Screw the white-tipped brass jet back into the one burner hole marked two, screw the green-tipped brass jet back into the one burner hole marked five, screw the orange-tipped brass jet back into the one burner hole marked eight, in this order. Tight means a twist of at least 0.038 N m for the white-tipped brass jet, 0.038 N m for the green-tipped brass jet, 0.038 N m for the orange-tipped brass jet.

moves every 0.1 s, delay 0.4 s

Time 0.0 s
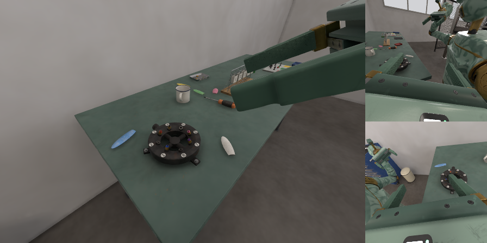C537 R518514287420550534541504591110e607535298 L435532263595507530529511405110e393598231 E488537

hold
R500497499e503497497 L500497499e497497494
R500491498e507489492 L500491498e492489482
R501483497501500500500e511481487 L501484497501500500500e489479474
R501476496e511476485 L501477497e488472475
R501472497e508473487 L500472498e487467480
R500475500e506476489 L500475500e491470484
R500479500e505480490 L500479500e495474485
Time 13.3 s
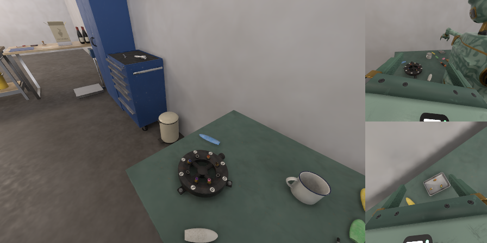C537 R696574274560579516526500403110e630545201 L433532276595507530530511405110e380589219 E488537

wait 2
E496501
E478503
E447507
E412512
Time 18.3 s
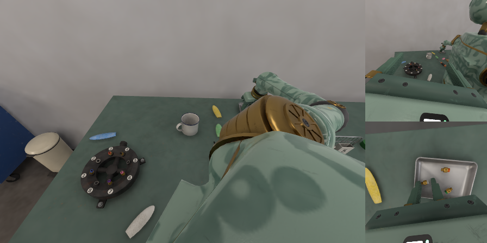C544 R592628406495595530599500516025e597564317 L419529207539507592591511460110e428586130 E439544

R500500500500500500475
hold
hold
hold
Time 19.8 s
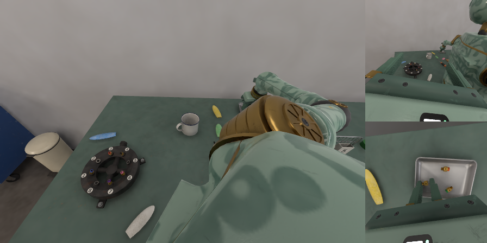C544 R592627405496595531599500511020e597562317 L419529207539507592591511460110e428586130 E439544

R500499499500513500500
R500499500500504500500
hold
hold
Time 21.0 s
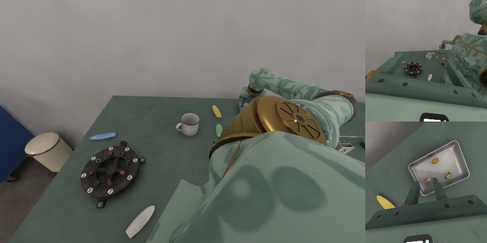C544 R592622404512595529592500462034e598556318 L419529207539507592591511460110e428586130 E439544

R500500500500501500483
R500499500499505502500
R500498500498511504500
R500497501497520507500e496497506
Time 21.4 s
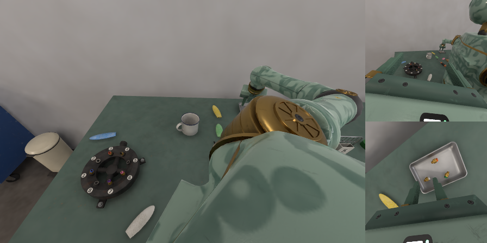C544 R592620404512595529592500462034e599555318 L419529207539507592591511460110e428586130 E439544

R501495501496527509500
R500494501495533511500
R500494501494536510500e491493514
R500494501493537509500
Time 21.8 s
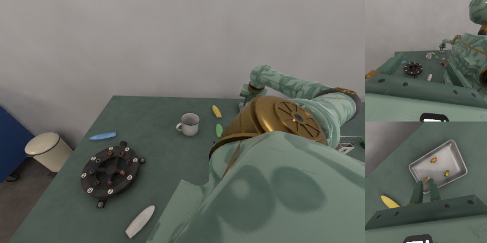C544 R592620404511596526589502454017e598555319 L419529207539507592591511460110e428586130 E439544

R500494501493537508500
R500494501493535506500
R500495501494531505500
R500497500495523503500
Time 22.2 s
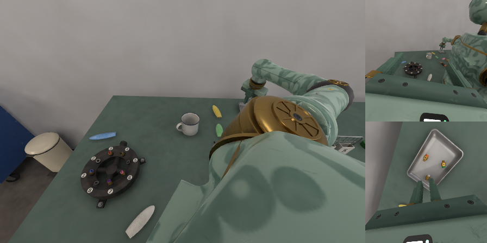C544 R592618404508598516558508419017e595552324 L419529207539507592591511460110e428586130 E439544

R500499500496516502500
R500499500498509501500
hold
hold
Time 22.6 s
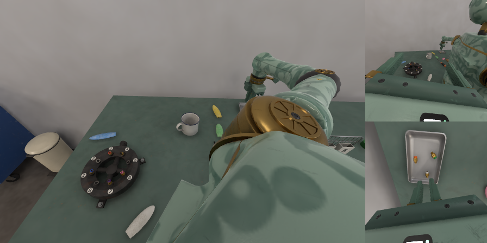C544 R592616405503600504510503401017e591548331 L419529207539507592591511460110e428586130 E439544

hold
R501504500
R502509500500499500500
R502514499
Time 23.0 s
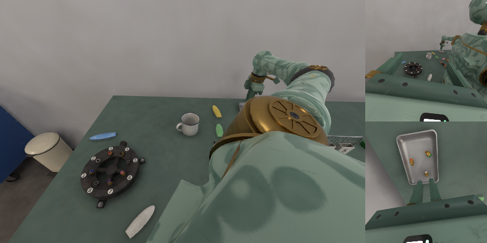C544 R592615405501600500494500400017e589547333 L419529207539507592591511460110e428586130 E439544

R502518499
R501519499
R501519500
R500517500
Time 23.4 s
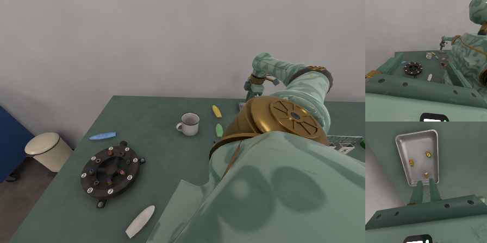C544 R592618405501600500495500400017e588548334 L419529207539507592591511460110e428586130 E439544

R500515500
R500511499
R501507500
R501503500
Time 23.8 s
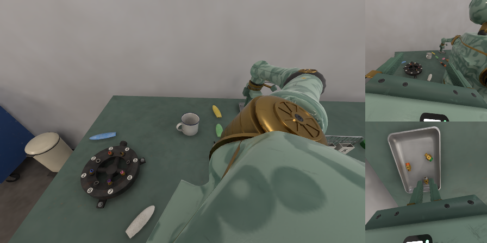C544 R593626405501600500495500400017e586550335 L419529207539507592591511460110e428586130 E439544

R500501500
hold
R500500500500500500483
hold
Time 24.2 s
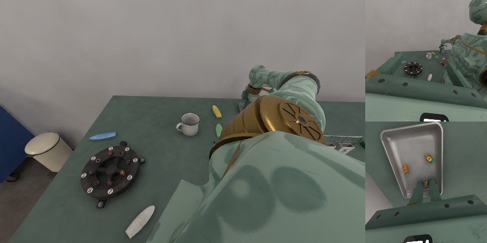C544 R593630405501600500495500400017e585552336 L419529207539507592591511460110e428586130 E439544

hold
hold
hold
hold
R500496500e502502497
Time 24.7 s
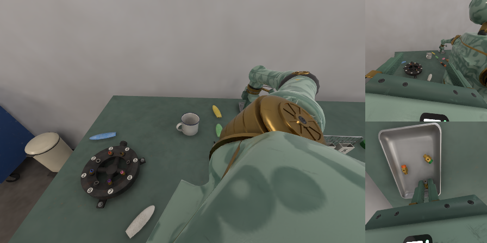C544 R593631405502600500495500400011e585552336 L419529207539507592591511460110e428586130 E439544

R500492500
R500490499500504500500
R500489499500510500500
R500492500500520500500
R500497500500530500500
R500500500499535500500
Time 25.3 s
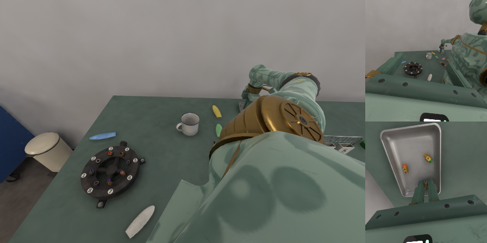C544 R593629405501600500495500400011e585553335 L419529207539507592591511460110e428586130 E439544

R500500500499536501500
R501499500499535501500
R501499500499535500500
R500499500500536500500
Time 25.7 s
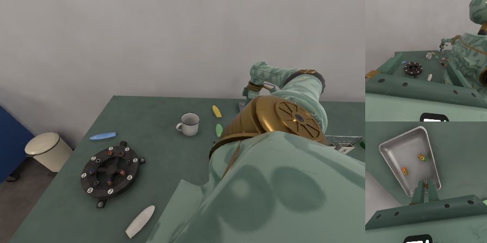C544 R593626405502600500467501406011e586550335 L419529207539507592591511460110e428586130 E439544

R500499500500536500500
R500499500500536501500
R500499500499536501500
R500499500499535501500e498500502
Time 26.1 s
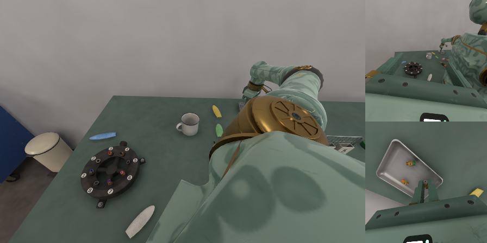C544 R593626405501600498424500435011e585548337 L419529207539507592591511460110e428586130 E439544

R500501500500534501500
R501506499500525500500
R501510499500515500500
R500509500
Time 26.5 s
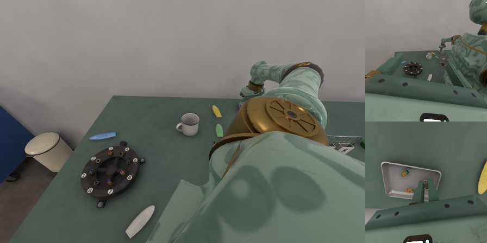C544 R593626405500600498401500484011e584546338 L419529207539507592591511460110e428586130 E439544

R500507501500502500500
hold
R500500500500500500510
R500499499500500500506
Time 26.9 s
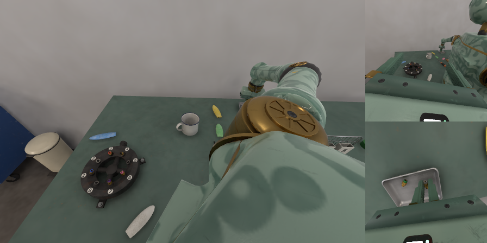C544 R593628405500600498402500521011e583547338 L419529207539507592591511460110e428586130 E439544

hold
R500500500
hold
hold
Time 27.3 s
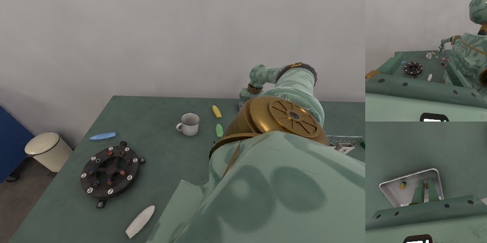C544 R593630405500600498403500523017e582548339 L419529207539507592591511460110e428586130 E439544

hold
R500499500
R500498500
R500496499
R500495498
R500494498
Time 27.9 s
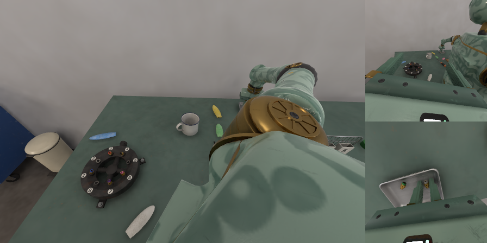C544 R593630405500600498403500523017e582548339 L419529207539507592591511460110e428586130 E439544

R500494498500499500500
R500494498501496500500
R500493498502490499500
R500493497506478498500
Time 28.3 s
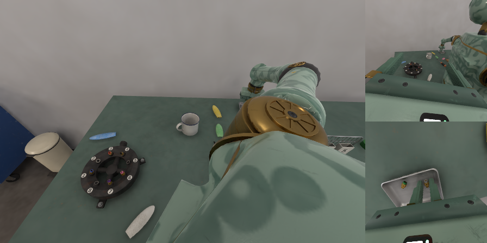C544 R593629404499600498403500523017e583547339 L419529207539507592591511460110e428586130 E439544

R500494497509466496500
R500493497509461494500e521502475
R500493497509460493500e519504476
R500494497509460492500
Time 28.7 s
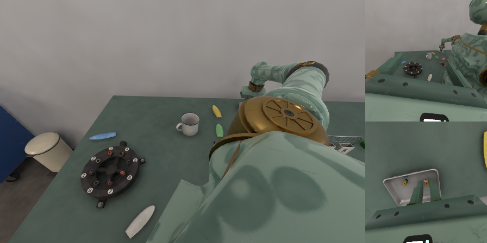C544 R593626404501600501401500512017e586545336 L419529207539507592591511460110e428586130 E439544

R499495497509461490500
R499495496508461489500
R499494496507461488500e512504478
R500494497507462486500e510505481
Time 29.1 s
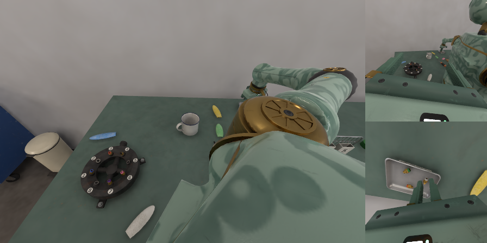C544 R593624402504599515411510456017e595546326 L419529207539507592591511460110e428586130 E439544

R500495497507463484500e509503482
R500495496507463482500e509502481
R499495496507463482500e508500483
R499495495506464481500e507501483
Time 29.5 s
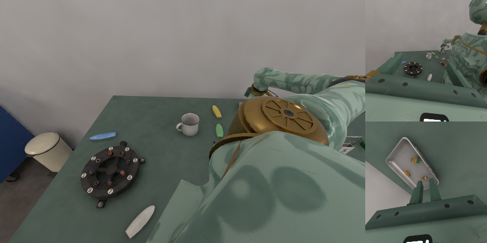C544 R592621401507595530453529417017e601546317 L419529207539507592591511460110e428586130 E439544

R500495495505465479500e506498485
R500495496505466477500e505498487
R500495496505466476500e504489491
R499495496505467475500e503479495
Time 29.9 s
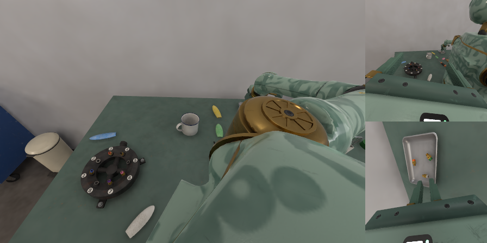C544 R592619400510589544512543410017e604547310 L419529207539507592591511460110e428586130 E439544

R499496496505468474500e501475499
R499498496504471475500
R499500497503475477500
R500501499502482482500
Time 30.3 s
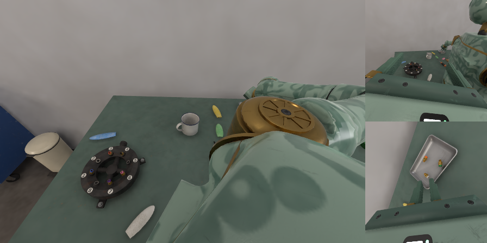C544 R591617398514581556567534434017e606545304 L419529207539507592591511460110e428586130 E439544

R500502500502488488500
R500501500501493494500
hold
hold
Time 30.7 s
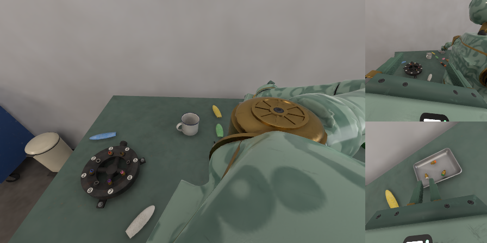C544 R591616396516573567595507469017e607537303 L419529207539507592591511460110e428586130 E439544

hold
R501504506
R502508513
R503511518e495511514
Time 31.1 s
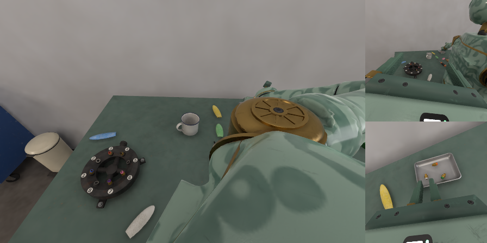C544 R591617396516571569598500478017e607537303 L419529207539507592591511460110e428586130 E439544

R503513519e494512516
R503515515
R502515511
R501514506
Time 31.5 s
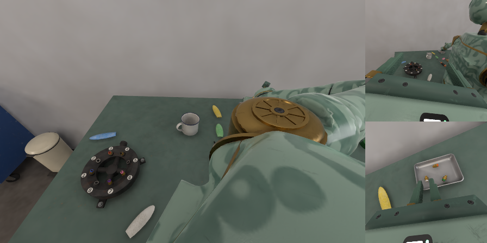C544 R592619400516571569597500478017e606539306 L419529207539507592591511460110e428586130 E439544

R500512503
R501509500
R500506499
R500503500
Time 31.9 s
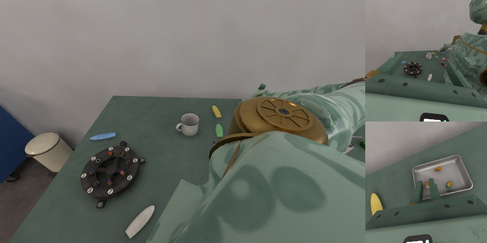C544 R592626406516571569597500478017e603544312 L419530207539507592591511460110e428586130 E439544

hold
R500500500
R500500500500500500483
hold
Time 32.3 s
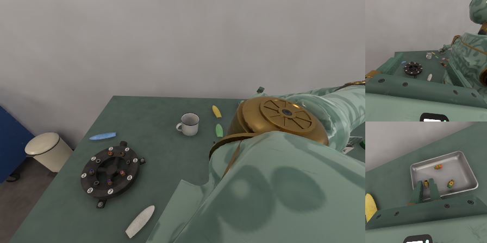C544 R592630406516571569597500478017e603547313 L419530207539507592591511460110e428586130 E439544

hold
hold
hold
hold
R498492499
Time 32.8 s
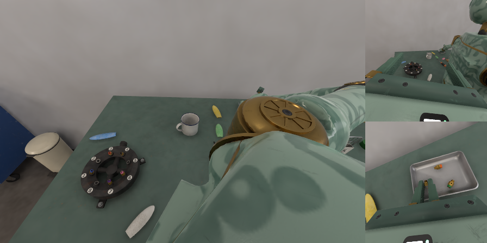C544 R593630407516571569597500478011e602547313 L419530207539507592591511460110e428586130 E439544

R495482497499500500500
R485474491496499498500e502475498
R473470485492497496500e499468502
R462471479490496496500e496466505
R456474476488495496500e494469507
R453479474488494496500e491475511
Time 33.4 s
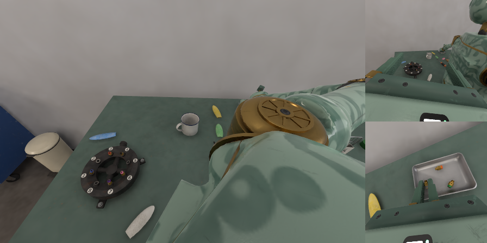C544 R592626406516571568597500478011e603544313 L419530207539507592591511460110e428586130 E439544

R452483473488494496500e490481513
R451485472488494496500e488487516
R450487472487494496500e487491519
R450489471487494496500e485495522
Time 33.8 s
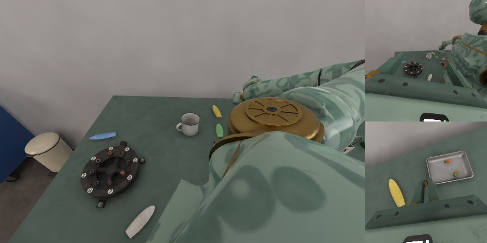C544 R578614397517579559598492483011e602530314 L419529207539507592591511460110e428586130 E439544

R450490471488494497500e482498524
R450491471488494498500e480502526
R449492471488494498500e477506529
R449492472488494498500e474511531
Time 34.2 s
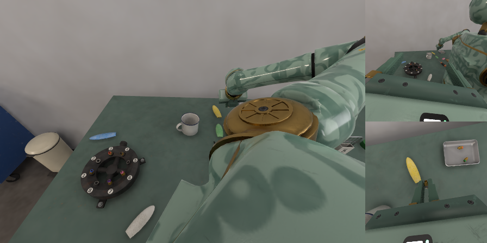C544 R557607386517587547598484494011e597524320 L419529207539507592591511460110e428586130 E439544

R450493472487494498500e472515531
R449494471487494498500e467518532
R449495471488493499500e465523530
R449496471488493500500
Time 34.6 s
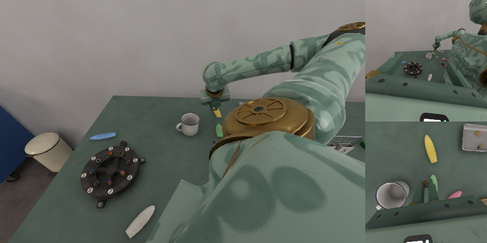C544 R536603374517593533598480506011e589524331 L419529207539507592591511460110e428586130 E439544

R449496472488494500500
R450497472488494500500
R450498472488493500500
R450499472488493501500e450522514
